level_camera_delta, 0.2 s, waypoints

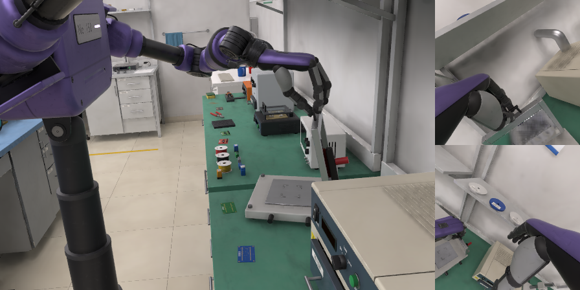R 143 -75 962, 0 100 0, 100 0 5, 168, tips 26 -19 216, 37 182 218, 7 183 219, -22 184 213, -49 181 180. L 290 327 1245, 38 92 -11, -88 40 26, 0, tips 26 -69 217, 37 -93 219, 7 -94 219, -21 -97 213, -49 -94 191. Camera 1538, -2 33 94, 100 7 0

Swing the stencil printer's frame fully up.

R499499500500500500500 L511488497499499497500t504468487i498518493m501507496r500504499l500499500
